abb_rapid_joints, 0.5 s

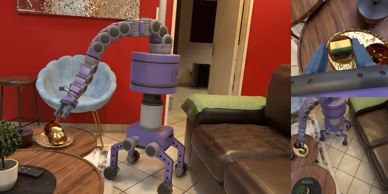R joints 116 33 10 16 -60 -10 -152, -329 -578 571, -10 -67 -74, -99 15 0, 54. Torso joints 40. Camera 699 -1690 1009, -40 89 -20, 91 42 6
MoveAbsJ [116.4,32.6,10.0,15.8,-59.9,-10.4,-151.7], vmax, fine, tool0;
g_MoveTo 54.2;
Set_torso [40.3];

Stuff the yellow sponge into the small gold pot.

MoveAbsJ [106.0,28.5,23.1,19.5,-70.2,-10.7,-159.7], vmax, fine, tool0;
g_MoveTo 93.7;
Set_torso [42.2];
